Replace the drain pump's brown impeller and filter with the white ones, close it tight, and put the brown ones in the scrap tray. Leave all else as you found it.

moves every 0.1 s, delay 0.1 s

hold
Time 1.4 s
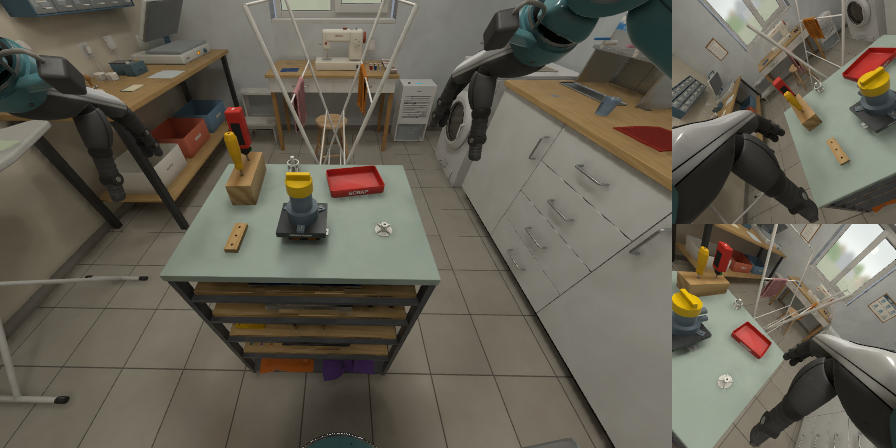C545 R548542343500600500486500599096t515488623i523605624m506606625e610528291 L424548328500600500514500401096t515512623i523394624m506394625e377532262 E492545

hold
Li501500500
Li502500500m501500500
Li502500500m502500500
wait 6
Ri501500500
Ri502500500m501500500
Rm502500500
Rm502500500
hold
Ri501500500
hold
Ri500498501 Li501502501
R493496498500490500500t500505501i500491501m500494500 L499489499500501500500t500495501i501509501m500506500
R483490495500475500500t500511501i500486501m500488500 L499472496500504500500t500489501i500514501m500512500
R477485492500465500500t500512501m500488500 L499468495500513500500t500488501i500512500m500512500
R476484492500462500500t500506500i500497500m500495500 L498478495500526500500t500487500i500510500m500512500
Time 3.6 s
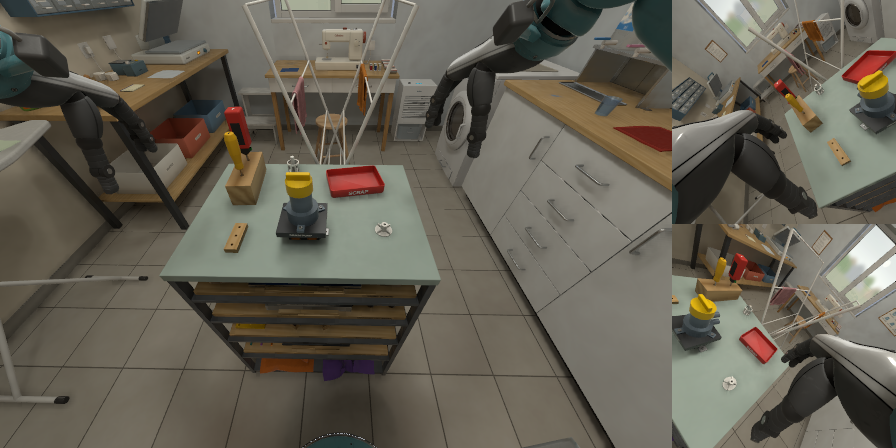C545 R544540342500600500470500595090t515493624i524596626m506600625e609528291 L424543327500600500511500401090t515507624i524404626m506400625e377530262 E492545

R474484492500462500500t500504500i500499500m500496500 L497486496500534500500t500494500i500504500m500505500
R474485492500462500500t500509501i500495500m500495500 L497488495500537500500t500495500i500503500m500505500
R475485492500462500500t500502500i500499500m500498500 L498488494500537500500t500495500
R476485492500462500500t500508500i500498500m500497500 L498488494500537500500t500483500i499507500m500508500
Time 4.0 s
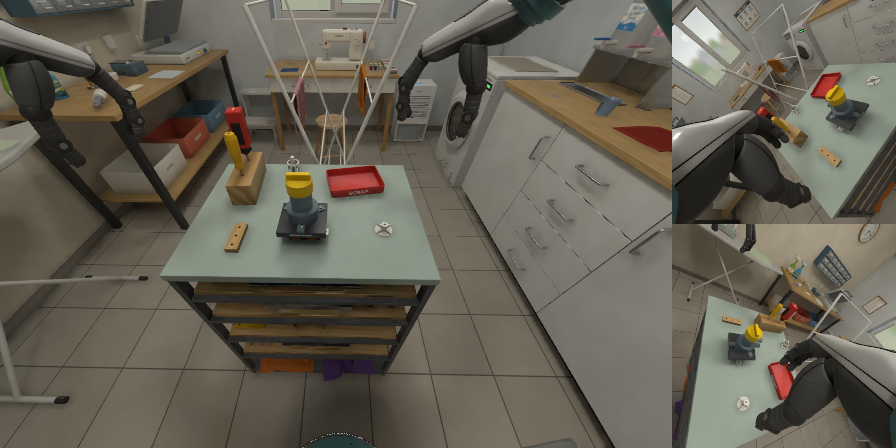C545 R533534338500600500423500564074t515502625i524591626m506592625e603527296 L423535325500600500467500406069t515496624i524413626m506410625e376530260 E492545

R482488494500471500500t500497500i500502500m500501500e480494511 L497489494500537500500t500497500i500501500m500502500
R491495498t500497500 L497489494500537500500t500503500
R499499500500497500500m500501500 L499491495500527500500
L500495498500512500500
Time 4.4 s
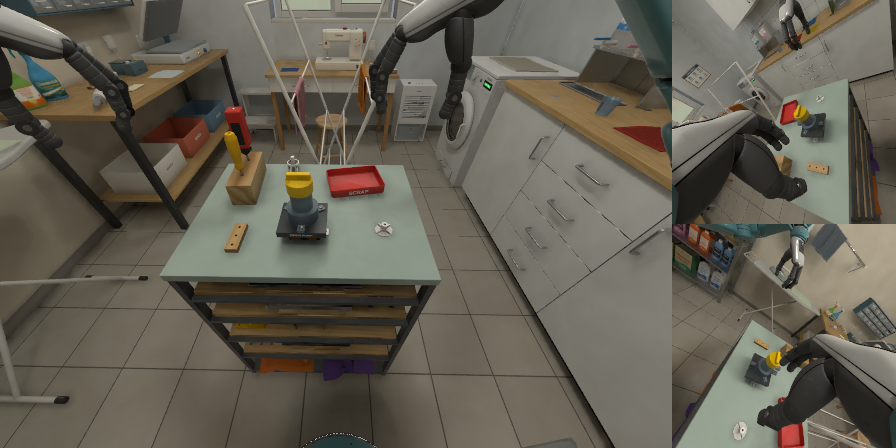C545 R526529336500600500404500529072t515504625i524590626m506591625e595525301 L422530322500600500422500437059t515489625i524415626m506414625e378530263 E492545

hold
hold
L500501500500500501500
hold
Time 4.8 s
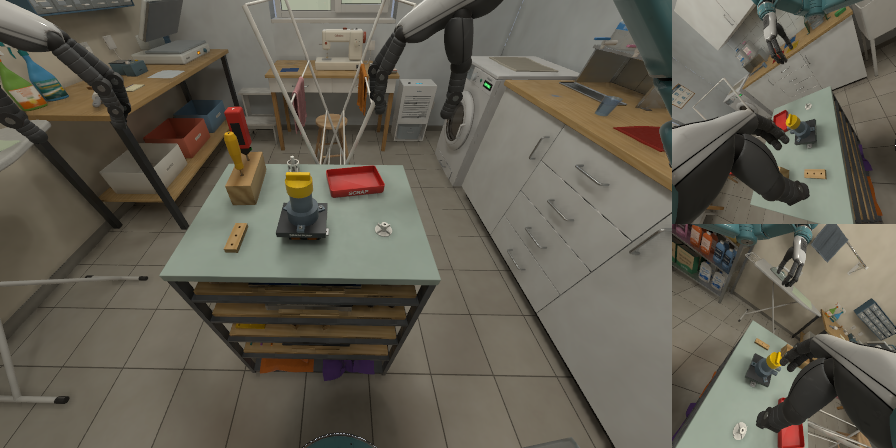C545 R526529336500600500404500529073t515503625i524591626m506592625e595525301 L422529322501600500416500446064t515493625i524414626m506414625e379529265 E492545

hold
hold
R500501500
R500507501e495515506 L500506501e502511505
R500515502e490530512 L500516502e504526512
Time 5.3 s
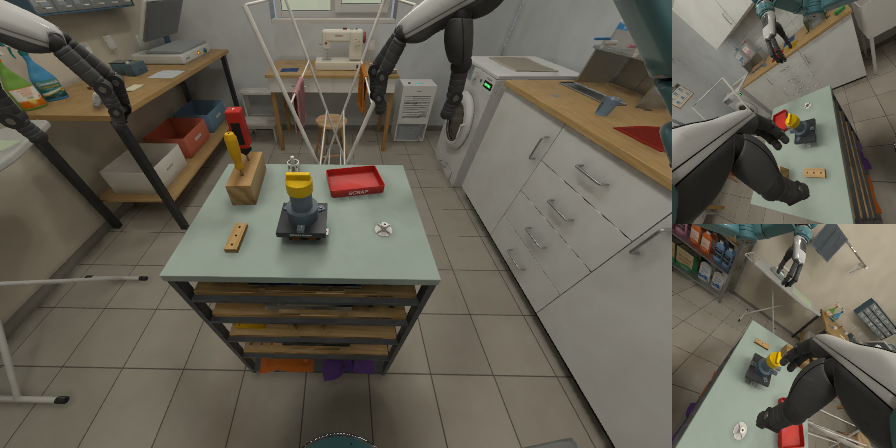C545 R526529336500600500404500529073t515503625i524591626m506592625e595526301 L422529322500600500416500446064t515493625i524414626m506414625e379529265 E492545

R499523502499500500500e490538514 L500525503499500500500e504536515
R499526502e491539513 L499527502e503538515
R500525500e492537512 L500524499e503536514
R500519498e492532511 L500519498e503531513
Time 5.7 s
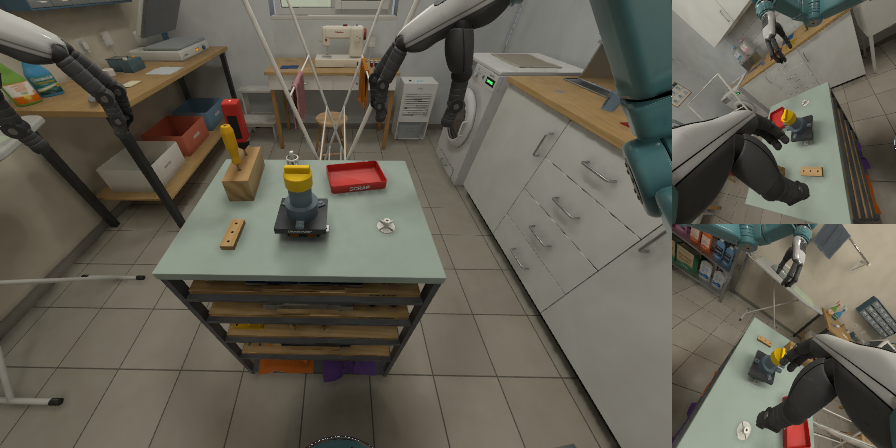C545 R526531334500600499404500529073t515502625i524591626m506592625e592533303 L422531320500600499416500446064t515493625i524414626m506414625e381536267 E492545

R500512498e491524511 L500512498e504523513
R500504498e493513507 L500503498500500500500e504512509
R500499498501500500500e496504503
hold
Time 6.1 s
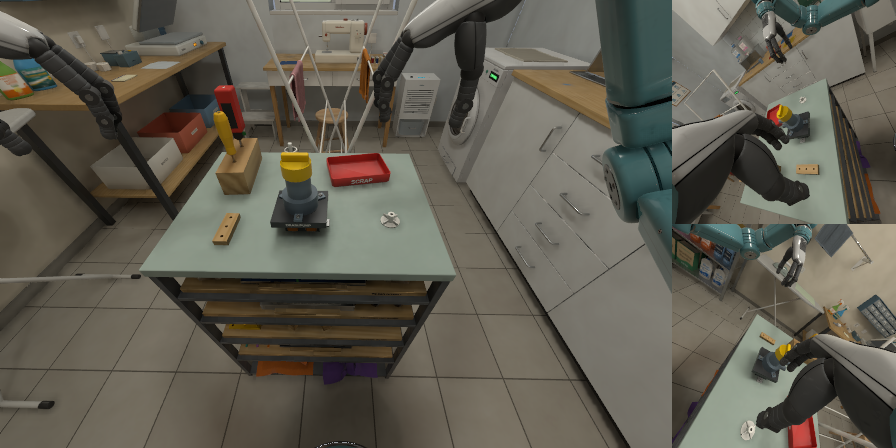C545 R527529330500600499404500529073t515502625i524591626m506592625e589536303 L423529315500600499416500446064t515493625i524414626m506414625e383538268 E492545

hold
R500501502
B502501499
B509506494
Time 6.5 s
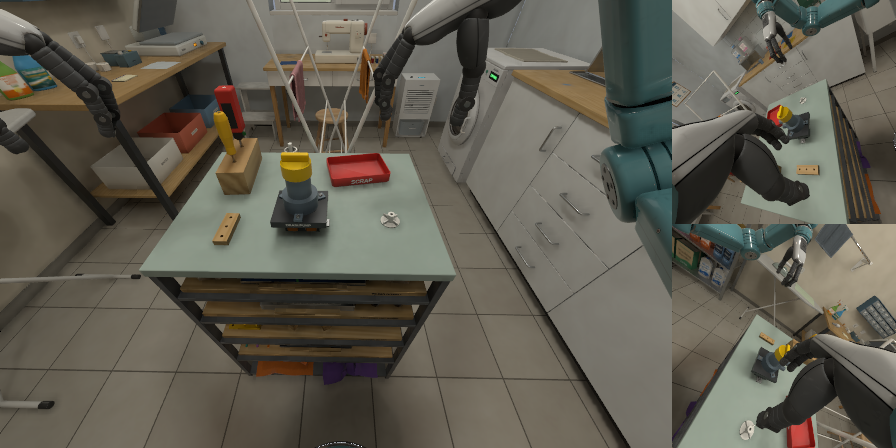C545 R527528330500600500404500529073t515502625i524591626m506592625e589536304 L423528315500600500416500446064t515493625i524414626m506414625e383538269 E492545

B521514485
B533523477
R498502503 B542528472
B546530469
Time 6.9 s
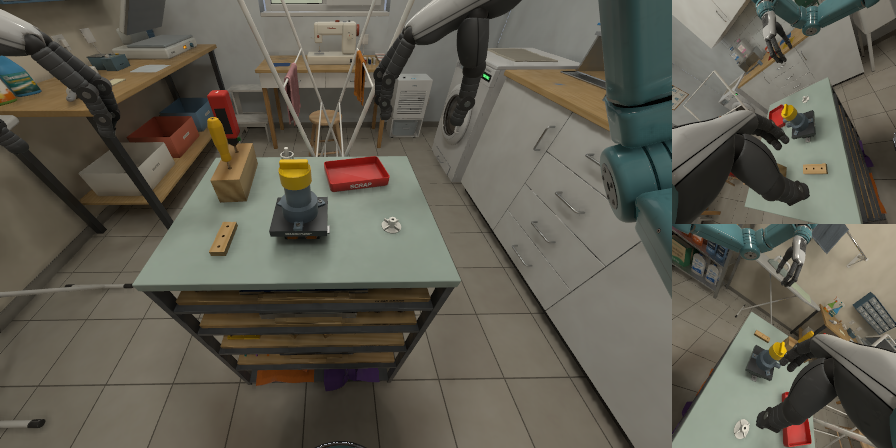C545 R527528330500600501404500529073t515502625i524591626m506592625e589536304 L423528315500600500416500446064t515493625i524414626m506414625e383538269 E492545

B545529469
L501500500 B540526473
B530520479
B517512488
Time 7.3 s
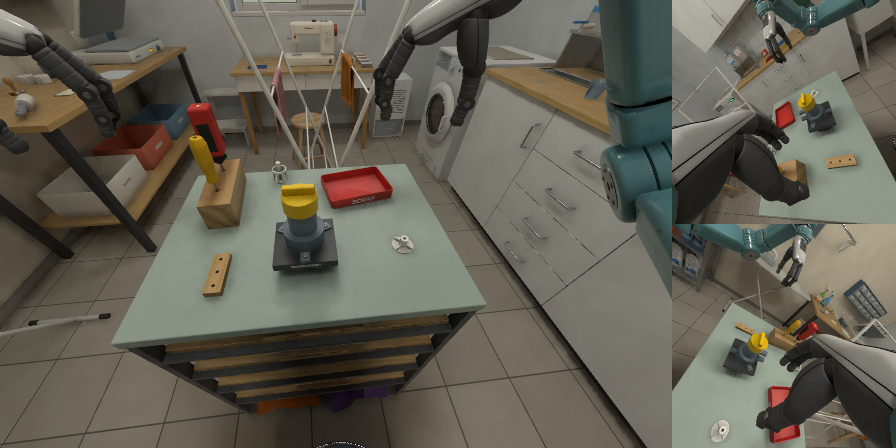C545 R527528330500600500404500529073t515502625i524591626m506592625e589536303 L423529315500600499416500446064t515493625i524414626m506414625e384538268 E492545

hold
hold
hold
hold
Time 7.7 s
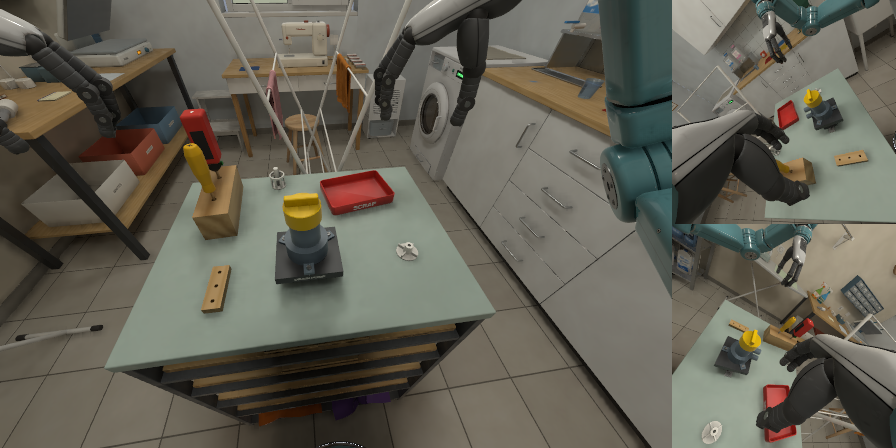C545 R527528330500600500404500529073t515502625i524591626m506592625e589536304 L423528315500600500416500446064t515493625i524414626m506414625e383538269 E492545

hold
hold
hold
E504496
E516480
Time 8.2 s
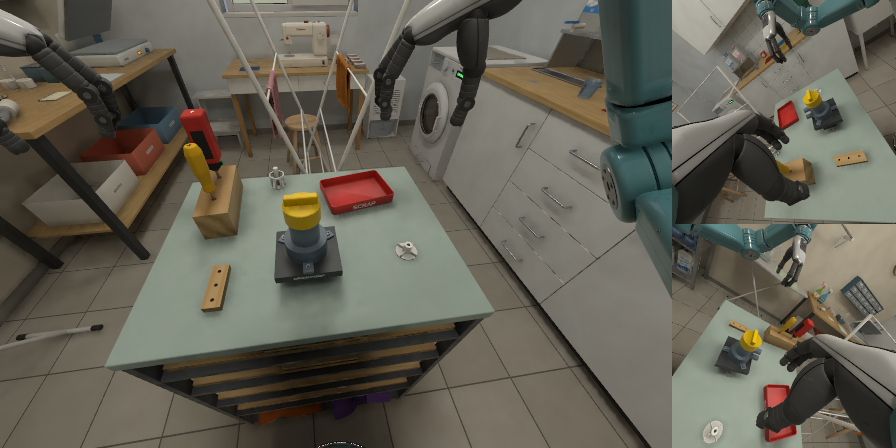C545 R527528330500600500404500529073t515502625i524591626m506592625e589536304 L423528315500600500416500446064t515493625i524414626m506414625e383538269 E492545

E530463
E535457
E525469
hold
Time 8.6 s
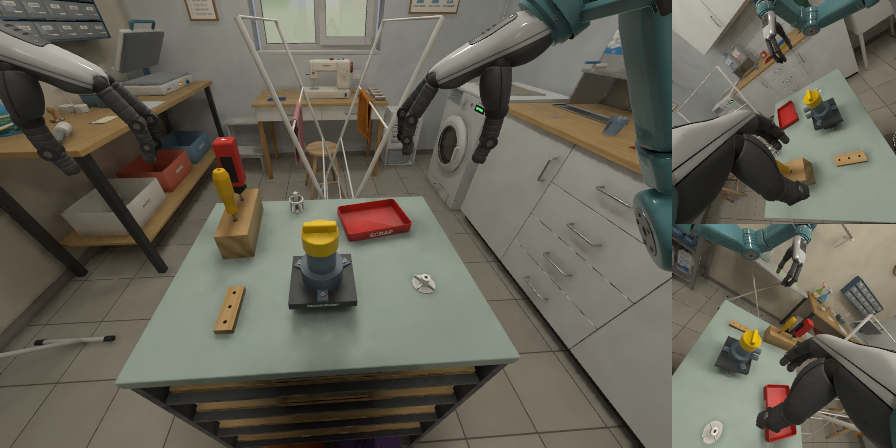C538 R537531325500600500408500539073t515502625i524591626m506592625e596538293 L432531321500600500411500454064t515493625i524414626m506414625e388540279 E497538

hold
hold
hold
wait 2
R490504499500517500500e507493495
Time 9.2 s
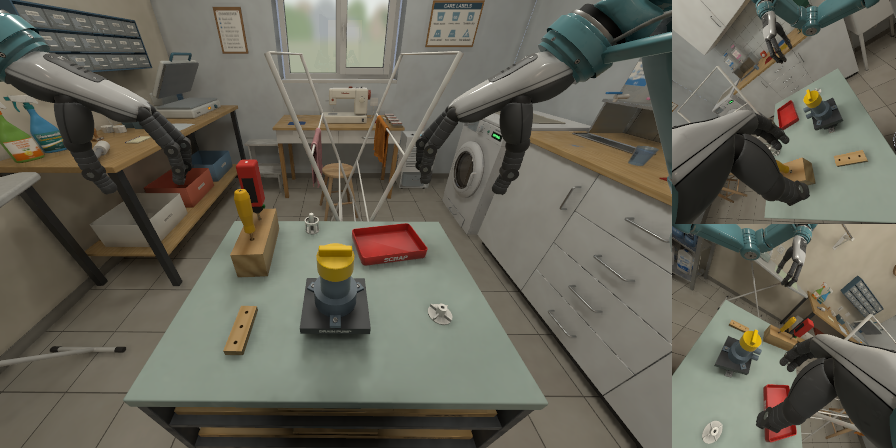C535 R541532323500600500410500543073t515502625i524591626m506592625e599540288 L436532323500600500409500458064t515493625i524414626m506414625e390542283 E500535

R481507498500534500500e508489494
R477508497500540500500e503481496
R476509498500541500500e497477499
R476509498500541501500e491472501
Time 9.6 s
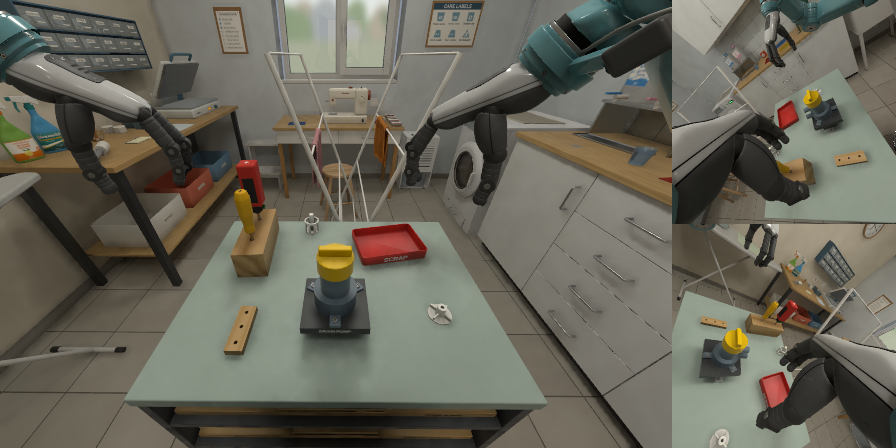C535 R535535322501600500433501574073t515502625i524591626m506592625e600535287 L436532323500600500409500458064t515493625i524414626m506414625e390542283 E500535

R476509497500541501500e485464501
R476508497500541501500e477455500 Le500501500
R476508498500541500500e469449497
R476509498500541500500e460449495
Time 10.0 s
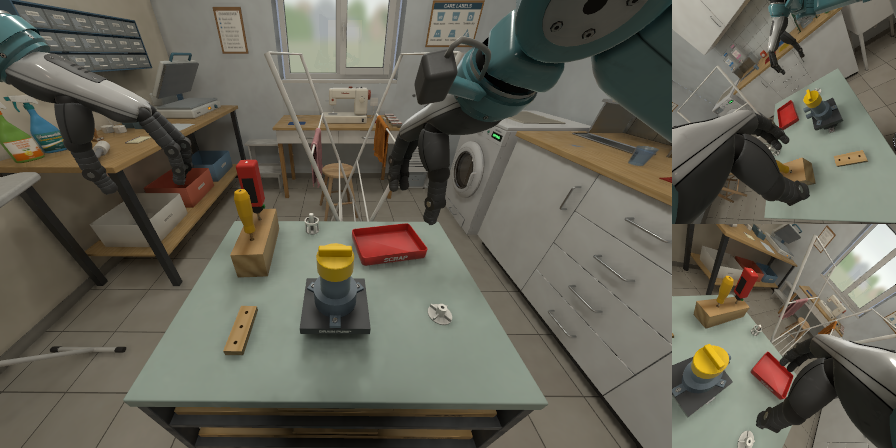C535 R524539321500600499487501599073t515502625i524591626m506592625e594520287 L436532323500600500409500458064t515493625i524414626m506414625e390542283 E500535

R477509498501541500500e452450491
R477509498501542500500e446454487
R477509498500542501500e441461484
R477508498500541501500e440476488
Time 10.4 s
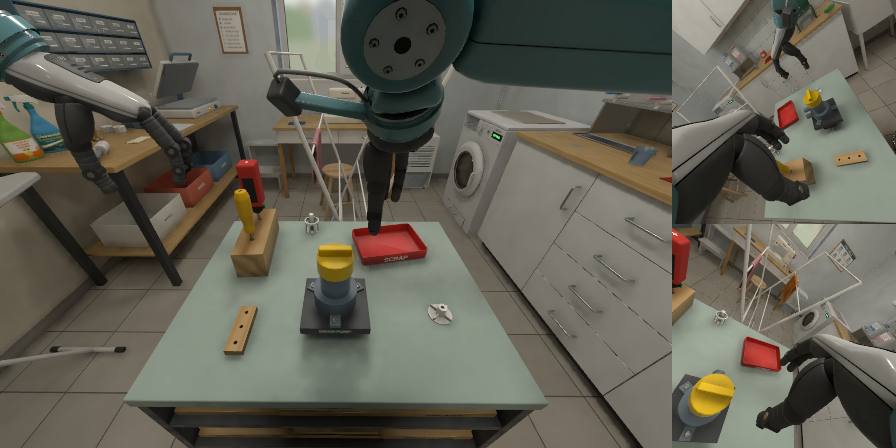C535 R514542320501600499546500589073t515502625i524591626m506592625e574499283 L436532323500600500409500458064t515493625i524414626m506414625e390542283 E500535

R477508498501541500500e443498499
R477509498501541500500e448515508
R479511499500539500500e452517505
R484518499500529500500e463514502
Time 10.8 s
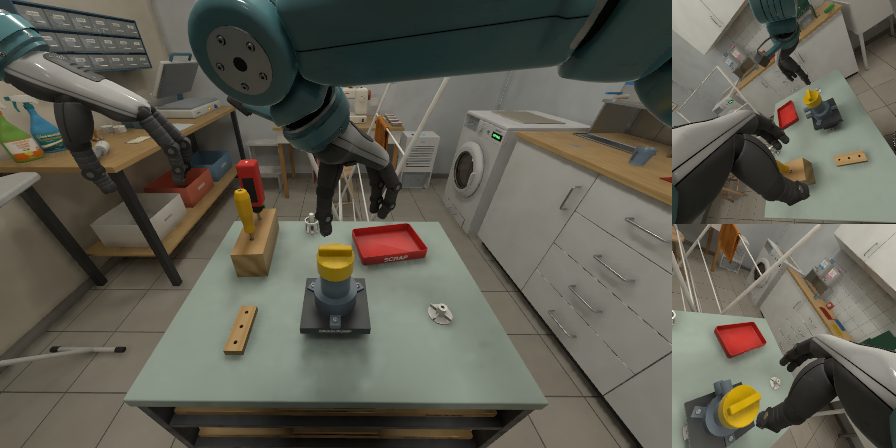C535 R504546319500600500589500546073t515502625i524591626m506592625e549495282 L436532323500600500409500458064t515493625i524414626m506414625e390542283 E500535

R489523498501518500500e478513503
R495517499500508500500
hold
R500500500500500500500
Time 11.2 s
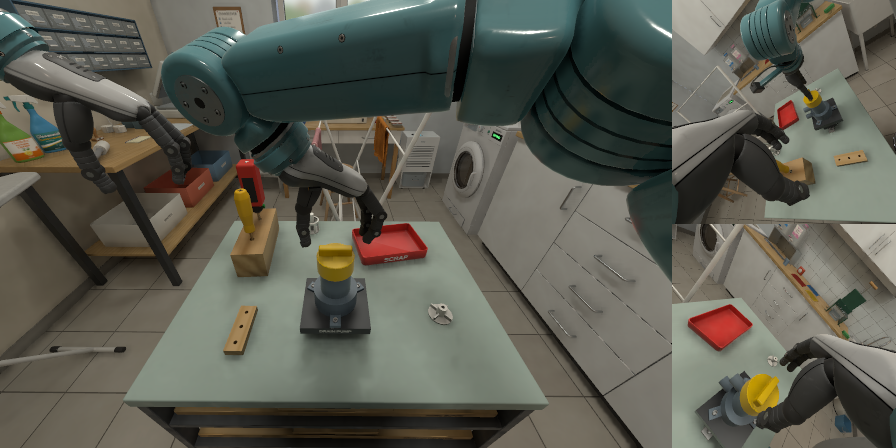C535 R499553319500600500599500517073t515502625i524591626m506592625e538501283 L436532323500600500409500458064t515493625i524414626m506414625e390542283 E500535

R500500500
hold
hold
R500507501
R500515501e505512509
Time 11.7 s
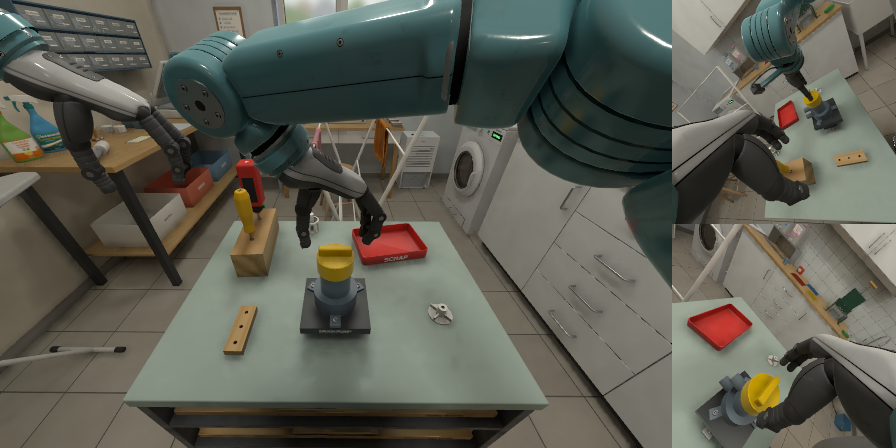C535 R499554319500600500599500517073t515502625i524591626m506592625e538501284 L436532323500600500409500458064t515493625i524414626m506414625e390542283 E500535

R500518501e505515511
R500518500e504513509
R500518500e503510506
R500516500e503512507
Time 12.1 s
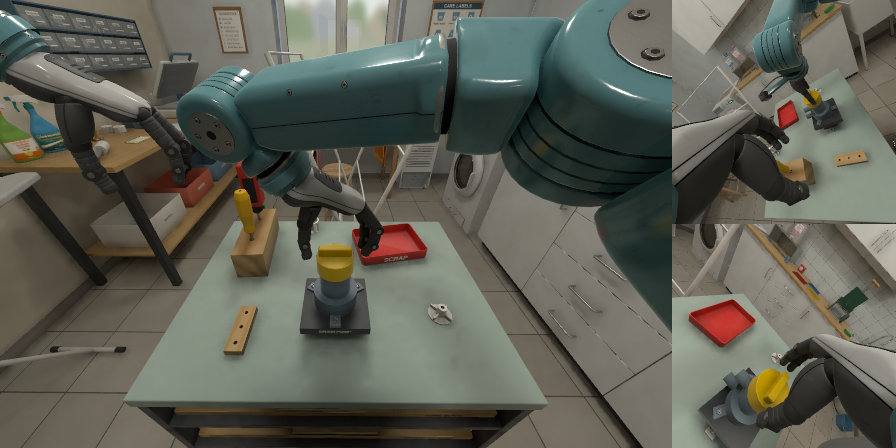C535 R499561319500600500599500517073t515502625i524591626m506592625e539506287 L436532323500600500409500458064t515493625i524414626m506414625e390542283 E500535

R501510500
hold
R500500500
Rt500501500i500498500m500497500
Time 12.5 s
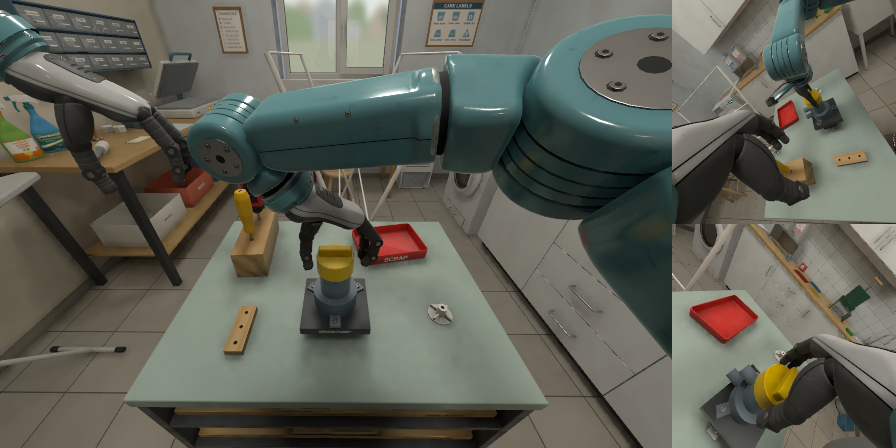C535 R499565319500600500599500517073t515502625i524591626m506592625e540509289 L436532323500600500409500458064t515493625i524414626m506414625e390542283 E500535

Rt500503500i500496500m500495500
hold
Rt500503500i500496500m500495500
Rt500503500i500496500m500495500
